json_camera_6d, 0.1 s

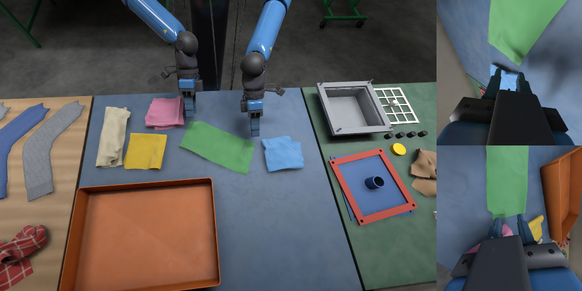R -101 -124 728, 1 88 47, -9 47 -88, 35. L 134 -55 713, 12 85 51, 9 -52 85, 35. Base. Camera 704, 6 -39 -92
{"right": {"position": [-0.101, -0.124, 0.728], "rotation": [0.996, 0.036, -0.080, -0.087, 0.473, -0.877], "gripper": 0.035}, "left": {"position": [0.134, -0.055, 0.713], "rotation": [-0.988, 0.054, 0.143, 0.094, -0.521, 0.848], "gripper": 0.035}, "base": [0.000, 0.000, 0.000]}

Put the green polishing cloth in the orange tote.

{"right": {"position": [-0.099, -0.116, 0.712], "rotation": [0.998, -0.060, -0.034, 0.003, 0.534, -0.846], "gripper": 0.037}, "left": {"position": [0.134, -0.064, 0.705], "rotation": [-0.992, 0.101, 0.072, 0.001, -0.579, 0.815], "gripper": 0.037}, "base": [0.000, 0.000, 0.000]}
